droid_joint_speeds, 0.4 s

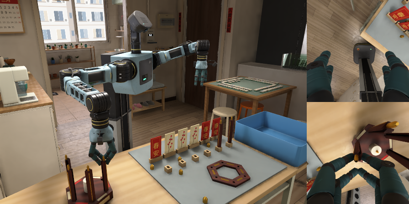R joints 88 119 -92 92 -90 84 -59, 225 -658 156, 1 -3 -100, -84 -54 1, 9, tips 19 -13 130, 19 12 131, -19 6 128, -19 -6 128. L joints 108 41 -90 107 -74 97 -23, 430 130 291, 0 0 -100, 0 -100 0, 112, tips 19 66 131, 19 -66 131, -19 -66 131, -19 66 131. Torso joints 759. Base. Camera 677 -1262 620, -36 88 -32, 93 37 -1

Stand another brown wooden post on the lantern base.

[0.00, 0.00, 0.00, 0.01, 0.00, 0.00, 0.00, 0.74, 0.000, -0.026, 0.003, 0.000, 0.025, 0.001, 0.000, 0.035, 0.006, 0.000, -0.035, 0.006, 0.00, 0.01, 0.00, 0.00, 0.00, 0.00, 0.00, 0.00, 0.000, 0.000, 0.000, 0.000, 0.000, 0.000, 0.000, 0.000, 0.000, 0.000, 0.000, 0.000, 0.000, 0.000, 0.000, 0.000]
